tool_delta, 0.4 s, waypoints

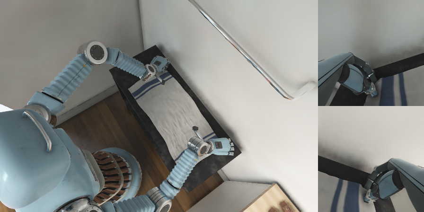R 331 997 149, 0 100 0, 100 0 10, 9, tips 16 75 127, 25 101 127, 7 101 127, -11 102 122, -28 104 106. L 30 997 620, 0 100 0, -46 0 -89, 10, tips 16 -74 127, 24 -101 127, 7 -101 127, -11 -102 123, -28 -104 106. Camera 1015, 0 94 35, 100 0 0

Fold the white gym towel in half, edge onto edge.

R503499502500500500491t500504500i500492500m500492500r500492500l500492500 L503501502500500500490t500494500i500508500m500508500r500508500l500508500
